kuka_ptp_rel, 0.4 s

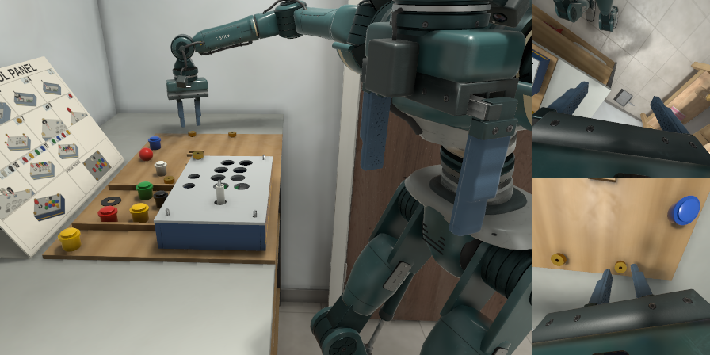R joints 106 83 -120 73 -84 77 -99, 389 -611 55, 0 0 -100, 100 -5 0, 34. L joints 108 71 -80 124 -70 108 -123, 335 289 255, 0 0 -100, 0 100 0, 110. Torso joints 407. Base. Camera 546 537 401, -29 -86 -42, -95 32 -1

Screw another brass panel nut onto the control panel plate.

R: PTP_REL {A1 -0.62, A2 -0.14, A3 0.11, A4 -0.77, A5 0.52, A6 -0.48, A7 -1.53}
